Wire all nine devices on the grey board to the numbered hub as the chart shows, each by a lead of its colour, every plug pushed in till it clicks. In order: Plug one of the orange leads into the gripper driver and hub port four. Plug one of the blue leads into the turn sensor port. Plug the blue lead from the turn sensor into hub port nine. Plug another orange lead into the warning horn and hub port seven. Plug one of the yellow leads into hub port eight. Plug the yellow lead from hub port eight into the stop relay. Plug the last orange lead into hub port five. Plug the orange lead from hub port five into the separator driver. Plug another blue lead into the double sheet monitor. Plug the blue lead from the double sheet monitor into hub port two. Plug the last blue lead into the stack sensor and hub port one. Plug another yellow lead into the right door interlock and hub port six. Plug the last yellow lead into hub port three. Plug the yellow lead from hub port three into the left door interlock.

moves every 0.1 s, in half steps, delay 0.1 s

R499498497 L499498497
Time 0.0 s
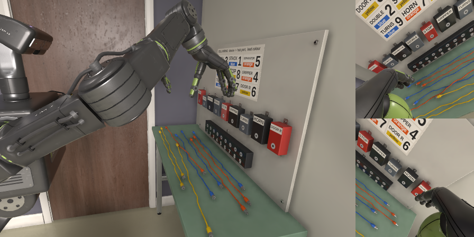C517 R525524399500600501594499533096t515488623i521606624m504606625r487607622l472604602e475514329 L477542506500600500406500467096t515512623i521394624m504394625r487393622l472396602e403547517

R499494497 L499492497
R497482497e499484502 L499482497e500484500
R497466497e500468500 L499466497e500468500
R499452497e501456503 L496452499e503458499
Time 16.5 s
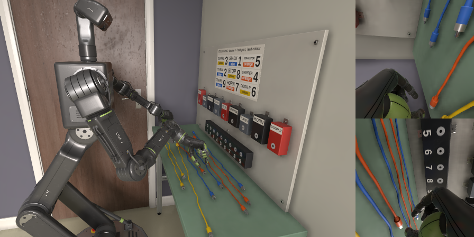C517 R532615451529570435595490531011t515528624i515565625m506544574r490540566l479539560e460597408 L482614595483570569406509468011t515472624i515435625m506456575r490460566l479461560e406550588

L500498500500500498500
hold
hold
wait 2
L499496496
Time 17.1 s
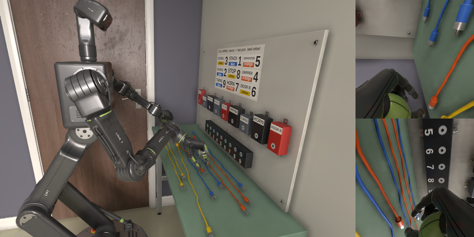C517 R532615451529570435595490531011t515528624i515565625m506544574r490540566l479539560e460597408 L483615595484570569406510468011t515472624i515435625m506456575r490460566l479461560e405550588

R497496497
L499496496
R499498496
hold
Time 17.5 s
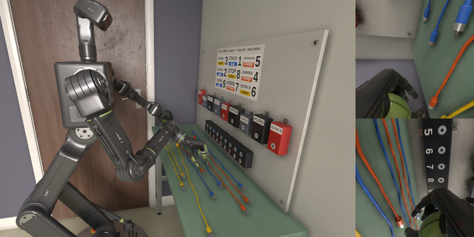C517 R532615451529570435595490531011t515528624i515565625m506544574r490540566l479539560e460597408 L482615595484570569406510468011t515472624i515435625m506456575r490460566l479461560e405550587

hold
R500508498t500504499i500498499r500500499 L497504497
R500518498500498500500t501508498i501493498m500500498r500500498l500500499 L497514495
R500524498t500503500i500498500m500500499r500500499l501500500 L497524495
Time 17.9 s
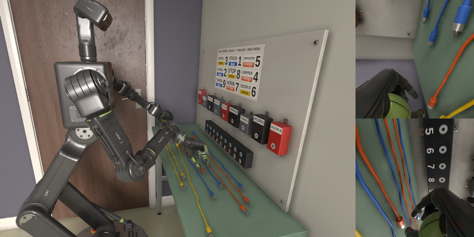C517 R532616451529570435595490531008t515530624i515564625m506544574r490540566l479539559e460597408 L482615595484570569406510468011t515472624i515435625m506456575r490460566l479461560e406550587

R500522498t501506499i501494499m500500498r500500499l500500499 L497528495500498502500
R502516498t501511497i502490497m500500497r500500497l501500497 L498526498
R504512499t500497501i500503501m500500501r500500501l500500501 L498520498e509508496
R504508499t500493502i499506502 L498512498e506502499
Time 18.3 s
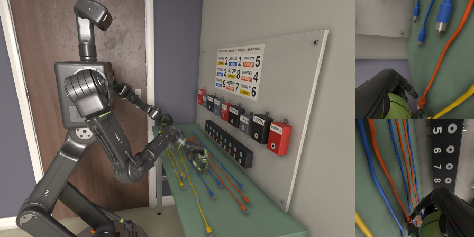C517 R533621451529570435594490532000t514537623i517557623m506544571r490540564l479539557e459597407 L482622594482571569406509467011t515472624i515435625m506456575r490460566l479461560e407553586

R500510498502500502500t501492502i498507502r500500502l500500502 L500508498
R500504498m500500501
Rt502496501i500501500
Rt503496501 Lt503500500
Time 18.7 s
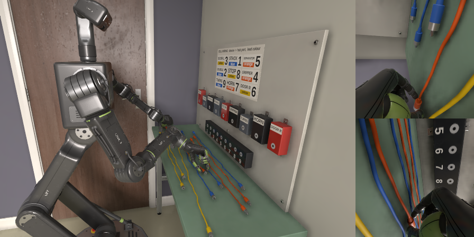C517 R534622451529571435594491532007t513532624i515564626m506544574r490540566l479539560e459597408 L482623594482570569406509467011t512472624i515435625m506456575r490460566l479461560e408554586

Rt503496501i500499500 Lt504500500
Rt504495501
Lt505500501
Rt505495501 L498502500
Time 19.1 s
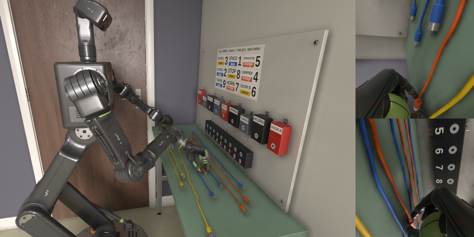C517 R534622451529571435594491532007t513531624i515563626m506544574r490540566l479539560e459597408 L482623594482570569406509467011t512472624i515435625m506456575r490460566l479461560e408554586

Lt506500501
Rt503502501i501494500 Lt504495500i501504500
Rt502503501 Lt503494500
Rt502503501i501494500 Li500504500
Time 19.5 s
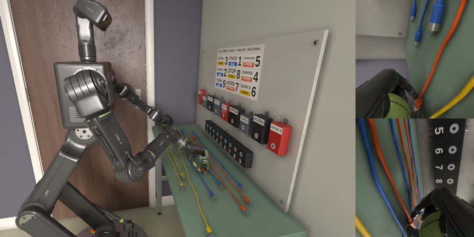C517 R534622451529571435594491532005t513532624i516560626m506544574r490540566l479539560e459597408 L482623594482570569406509467009t512471625i516437625m506456575r490460566l479461560e408554586

R499504496t502501500i500498500 Lt503494500i500504500
Rt503505498i501494498m500500499 Lt503494500i500504500
Rt503510497i501489496m500500497r500500497l500500498 Lt503494500i500504500
Rt504513496i502486495l501500497 Lt503496499i500502499
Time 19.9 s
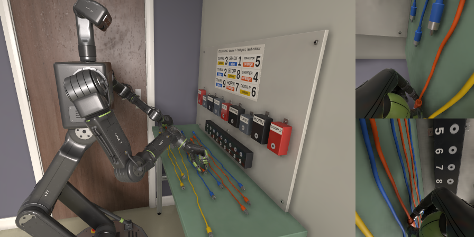C517 R533622451529571435594491532003t513533624i516558626m506544574r490540566l479539559e459597408 L482623594482570569406509467003t512467625i516441626m506456575r490460566l479461560e408554586

Rt504513496i502488495m500500497r500500497 Lt504492497i501506497m500500498r500500499l500500499
Rt504513496i502488495m500500497r500500497l501501497 Lt505487496i502511496m500500497r500500497l501500497
Rm500500497r500500497 Lt505486495i502512496m500500497
Ri502488496m500500497r500500497l500500498 L498500498m500500497r500500497l501499497
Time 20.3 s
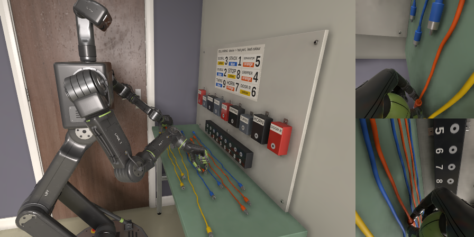C517 R533622451529571435594491532002t512534624i516557625m506544570r490540562l479540556e459597408 L482623594482570569406509467002t512466624i516442625m506456572r490460564l479461558e408554586

Rm500500497r500500497l500500498 Lm500500497r500500497l501500497
Lt504487496m500500497
Rm500500497r500501498l500501498 Lm500500497r500500497l500500498
hold
Rm500500497r500501498l500501498 L498498498m500500497r500499497l500500498
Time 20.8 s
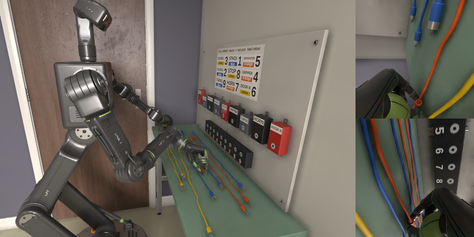C517 R533622451529571435594491532002t512534624i516557625m507544565r490540558l479540553e459597408 L482623595483570569406509467001t512465624i516442625m507456568r490460560l479460554e408554586

R501498496 L498496498
R498492498 L498490498t504489497i502509497m500500497r500499498l500499498
R498486500m500501499r499502499l500501499 L499484496t504493498i501506498m500500497
R495476503t503510497i501491497 L500472490t502494499i500504499m500500498r499498499
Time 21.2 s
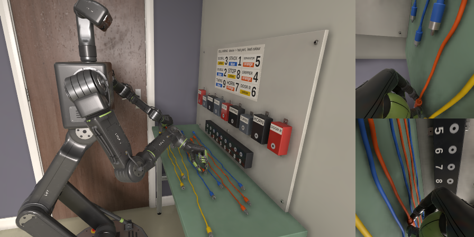C517 R533621451528571435594491532002t514534624i516557625m507544563r490541556l478541551e459597408 L482622594482571569406509467002t513466624i516442625m507456565r490459557l479460552e408553586

R491464512t502506499i501495499 L500458480m500500501r499498500l500499501
R487454520500496500500m500500501r500500501l501499501 L506446464502504500500r500499501
R485448523498488500500i501494498m500499502r500500502l501499502 L512436447502512500500i501506498
R483446523498478500500m500499503 L516436434502522500500
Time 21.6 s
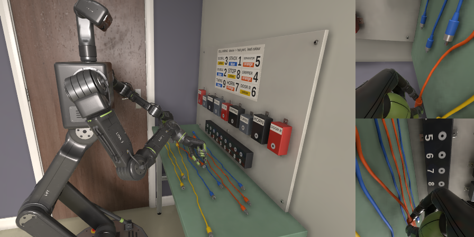C517 R532613454530571436594491534003t515534624i516558626m507545563r490542556l478541551e460597410 L483613589484570569405509469002t514465624i516441625m507456565r490458558l478459552e408552587

R486452515498472500500 L519454431502530502500t500494498i501507498m500500501r500500501
R492458510498468502500 L523474431502534502500t500495498i501506498
R494462507500468502500e517492469 L525484432502536502500t499495498e513498499
R497462505500468502500t500506498r500500501l500500501 L528486430500538502500
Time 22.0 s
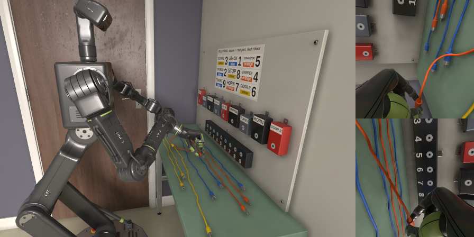C517 R530604458543570442584492553002t515533625i516558626m507544566r490542558l478541552e462596407 L489605575499569572401508491002t514466624i516441625m507456566r490458558l478459553e409551587

R499462504498468502500 L527488432500536502500l501501501
R500462502498468502500 L525488432502536502500
R500462500500468502500 L525488434502538502500
R500460500500468502500 L525486434502538502500
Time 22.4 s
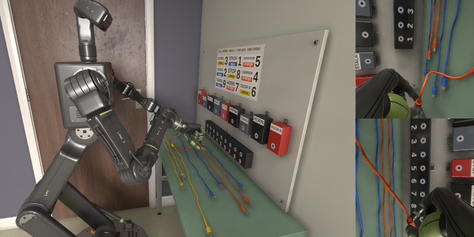C517 R530596460555569453569494572002t515533624i516558626m507544566r490542559l478541553e465594400 L495603560518569570402506519002t513466624i516441625m507456566r490458559l479460553e412551586

R502460500498468502500 L527486434502536502500
R502462500498468502500t499506498 L527486434500536502500
R502460500500468500500 L527488434500538502500e521496496
R502462500500468500500 L527488434502538502500e523494499
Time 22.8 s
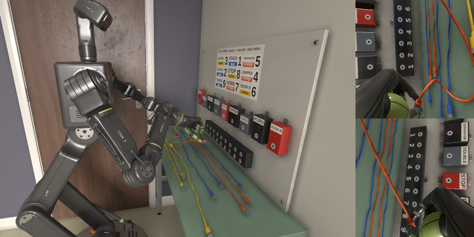C517 R531588461564569466550496586002t514533624i516558626m507544566r490542559l478541553e470590393 L502600546535569563411504545002t513466624i516441625m507456566r490458559l479460553e416552585

R502462500498468502500 L527486434502536502500t500493498e528496496
R502462500498468502500 L527486434500536502500t500494499
R502460500500468502500t500507498i501493498 L527486434500538502500
R502460498500468502500t500508498i501492497r500500499 L526488436500538502500i501506498
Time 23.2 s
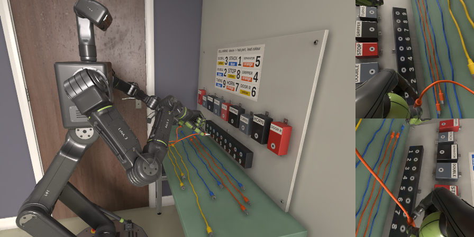C517 R532580462570569481528497596002t513533624i516558626m507544566r490542559l478541553e475585387 L508598532550569552426503567002t512466624i516441625m507456566r490458559l479460553e421552584

R502460498500468502500t501510498i502491497m500500499l500500499 L526488436500536502500t502492498i501507498m500500499r500500499l500499499
R504460501498468502500t502511497i502489496m500501498r500501498l500500498 L529486435502536502500t502491497i501508497
R504462501498468502500t502512496i502489496r500501498 L529486435502538500500t502489497i501510497m500500498r500499498l500499498
R506464501498468502500t502513496i502487496m500501498 L528486437500538500500t502489497i502511497e546478487
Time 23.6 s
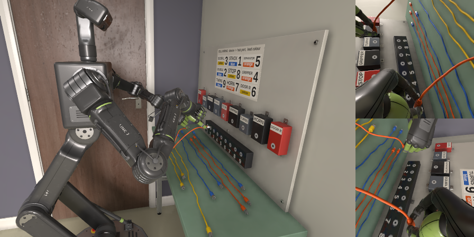C517 R533571463571570497505499600002t513534624i516557625m507545564r490543557l478541552e481578381 L515595518561570538447501585002t512466624i516442625m507456565r490458558l478459553e429551582

R510464502500468502500 L528486437500538502500t502487496i502512496m500499498
R523468507500470502500r500500499l500501499 L539490443500534502500r499500499
R548482513500476502500 L561502454500528502500
R568498515500484500500 L582512473500520502500
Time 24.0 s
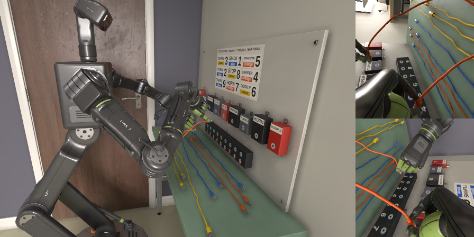C517 R537565465570571513482500598002t513534624i517557626m507545563r490543556l478542551e486571378 L524594504568570521471500596002t512466624i516443625m507455563r490457557l478458551e439546579

R570512515500492500500 L586520498
R560516515 L575522512
R545512512 L554516514
R525508508 L534510512
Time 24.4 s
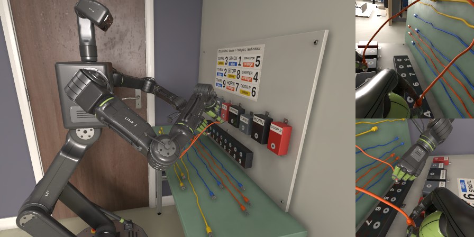C517 R552567469568571516477500597002t513534624i517557626m507545563r490543556l478542550e490567383 L541599503569571516477500597002t512466624i516443625m507455563r489457556l478458551e451542572

R510502502t503511497i501489496 L515502505t503489497i502509497
Rt503507498i500493497 Lt502493498i501506498
Rt503506499i500495498m500499501r500500501l501499501 Lt502494499i500504499m500501501
Rm500499502r500500502l501499502 Lm500501502r500500501l500500501
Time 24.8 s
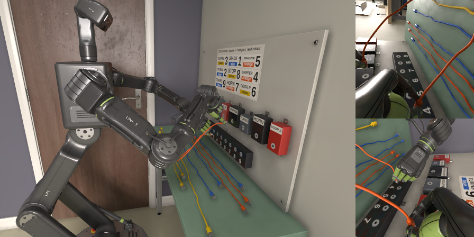C517 R554568469569571516477500597003t514533624i516557626m507545563r490543556l478542550e491567384 L545599504569571516477500597002t512466624i516442625m507455563r489457556l478458551e454541570

Rt501507498r500499502
Rm500500502 Lt501494498m500500502r500501502l501501501
L496500501
R498498502 L496502501
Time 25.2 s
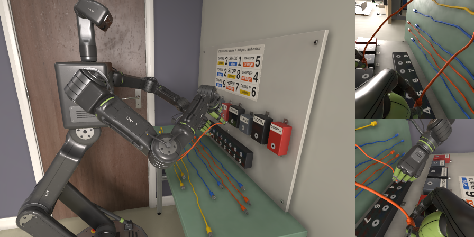C517 R554568469569571516477500597002t514534624i516558626m507544565r490542558l478541552e491567384 L545600504569571516477500597002t512466624i516441625m507456565r490458558l478459552e454541570

hold
hold
hold
R507494504499502504500 L508496500500500502500
R517490508498502510500 L518496500
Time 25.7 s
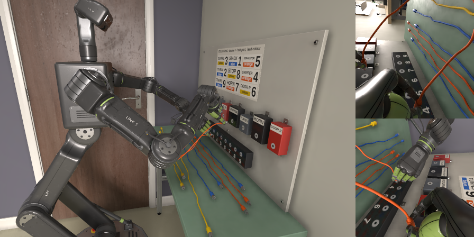C517 R554568470569571516477500597002t514534624i516558626m507545566r490542558l478541552e491567385 L544600505569571516477500597002t512466624i516441625m507455566r490458558l479459553e454541570

R521490509498502510500 L524494501499500504500
R521492507498502508500 L522496503
R513494505 L518494502
R507494504500500502500t500506498r500500501l501500501 L510498502e515484487
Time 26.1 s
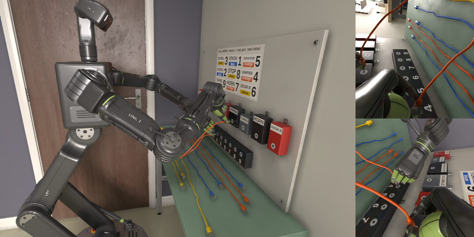C517 R559567471564576514478500598002t514534624i516558626m507545566r490542558l478541552e495563389 L549600505567572516477500597002t512466624i516441625m507455566r490458558l479459553e458537567

R504496501499500504500 L504496499499500504500t501495499i501506498l500500501
R504496501498500508500 L504496501498498510500i501507498
R506498501497500516500 L505496503497498516500t500493498i502508497e523470480
R506496501494500519500i501493498 L507494504496500520500t500491497i502509497m500500499r500499498l500499499
